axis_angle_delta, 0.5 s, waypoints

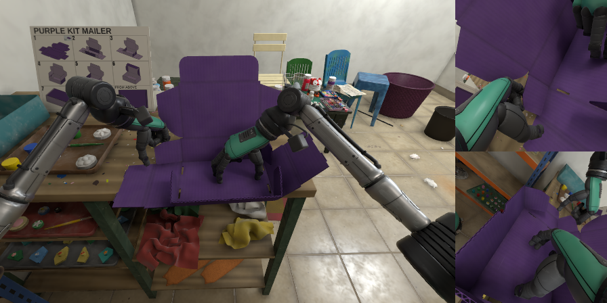R 568 -43 817, 0 1 -100, -3 100 1, 80, tips 15 -1 124, 24 94 125, 7 94 125, -10 40 66, -21 39 59. L 627 172 842, -8 4 -100, -86 50 9, 32, tips 15 -14 125, 14 -80 126, 6 -44 74, -10 -40 66, -22 -39 60. Base. Head -2 26. Camera 196 -2 1206, 77 -3 -64, -3 -100 1

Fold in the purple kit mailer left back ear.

right position: -0.1 -0.1 -1.1; rotation: 0.06 0.96 0.26 0.7; gripper: 7.8; thumb: 0.0 0.4 0.1; index: 0.0 0.0 0.0; middle: 0.0 0.3 0.1; ring: 0.0 0.0 0.0; little: 0.0 0.0 0.0
left position: -2.4 -4.2 2.1; rotation: 0.00 0.06 1.00 5.3; gripper: 3.1; thumb: 0.0 0.0 0.0; index: 0.1 0.1 -0.1; middle: 0.0 0.0 0.0; ring: 0.0 0.0 0.0; little: 0.0 0.0 0.0
base: 0.0 0.0 0.0
